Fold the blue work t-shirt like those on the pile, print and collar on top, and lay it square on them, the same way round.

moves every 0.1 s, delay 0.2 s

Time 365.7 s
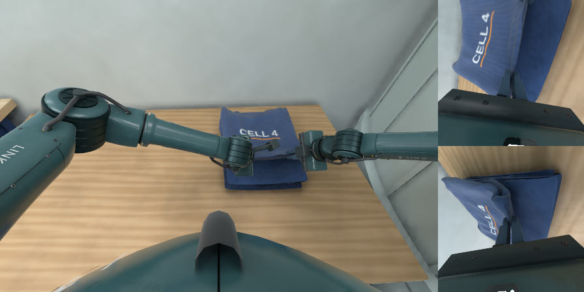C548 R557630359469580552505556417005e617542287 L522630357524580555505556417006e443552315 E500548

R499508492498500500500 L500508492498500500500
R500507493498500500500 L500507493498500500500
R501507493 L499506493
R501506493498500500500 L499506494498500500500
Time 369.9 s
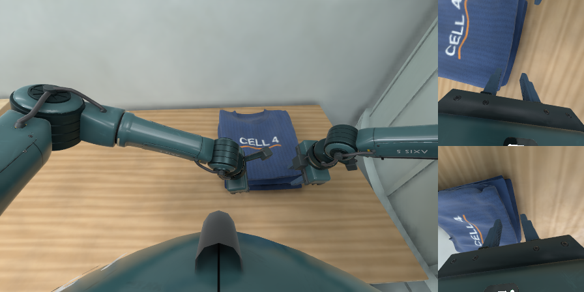C548 R555629339485596522506523403040e615537289 L517629336531591528505528404040e432549315 E500548

R487477496493501495504 L474478495495499502504
R488480497495501496500 L476481497496500503500
R490483498497500497504 L477484498497500503504
R491486498 L479486498498500503500
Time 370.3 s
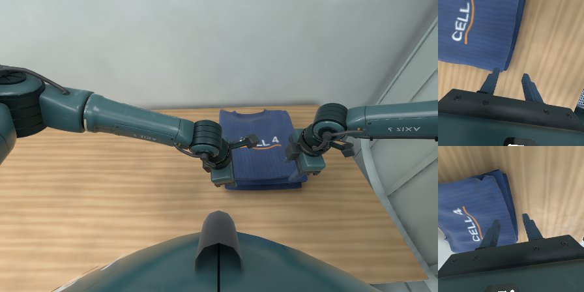C548 R550620338491599514506515401048e612533292 L507621334528593522506522403048e424543314 E500548

R491487498499500499504 L479487498499499503504
R492487499499501499500e493491505 L479487499499499503500
R492489499499501499504 L479489499498499503504
R493491499499500499500 L480490499498499503500
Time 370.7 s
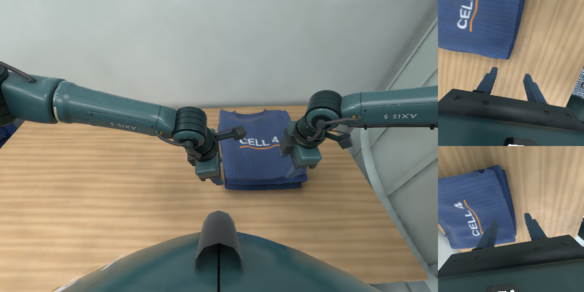C548 R546614337494599512506512401056e608529295 L497614334524595520506519402056e415536311 E500548

R493492499499500499500 L481492499499500503500e490488495
R496495499 L488495500e495491497
L496499500499500501500e498497499
hold
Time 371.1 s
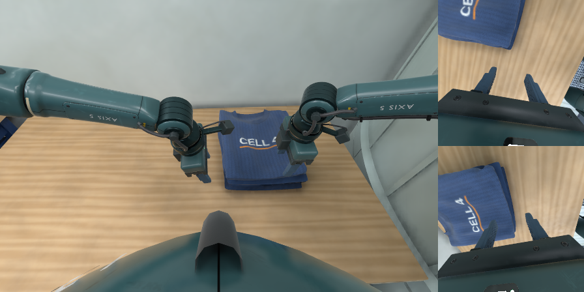C548 R543611337496599511505511401060e606527297 L490611333520596519505518402060e410532309 E500548

L500500501
R499500500500500500505 L498499500500500500505
R493498496499500500500 L489498496500500501500
R487496493499500500508 L480497491499500502506
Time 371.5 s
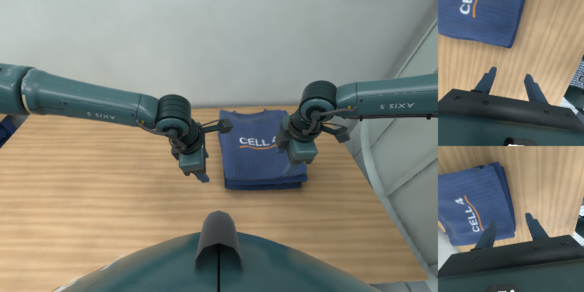C548 R543610336496599511505511401060e606527297 L490611333520596518506517402062e410532309 E500548

R483495490499500500500 L474496489499499502500
R482495490499500501505 L474495489499499502505
R482496490 L474495489498500502500
R484496491499500501506 L474496489498500502506
